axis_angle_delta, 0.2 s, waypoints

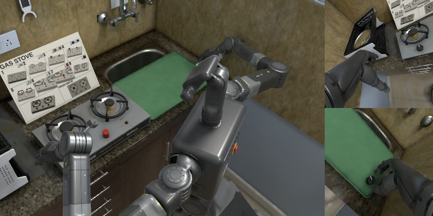R 226 -674 892, 0 0 -100, 100 -8 0, 47, tips 15 16 124, 24 78 126, 6 78 125, -10 41 66, -21 39 59. L 393 308 1112, 0 0 -100, -100 0 0, 96, tips 15 12 123, 21 -106 124, 4 -106 125, -13 -107 122, -28 -104 102. Base. Camera -129 724 2039, 27 -63 -72, -89 -45 6

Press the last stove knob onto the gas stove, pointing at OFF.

right position: 0.2 0.1 -2.6; rotation: -0.15 -0.90 -0.42 0.1; gripper: 4.7; thumb: 0.0 0.0 0.0; index: 0.0 0.1 0.0; middle: 0.0 0.0 0.0; ring: 0.0 0.0 0.0; little: 0.0 0.0 0.0
left position: 0.0 0.0 0.0
base: 0.0 0.0 0.0
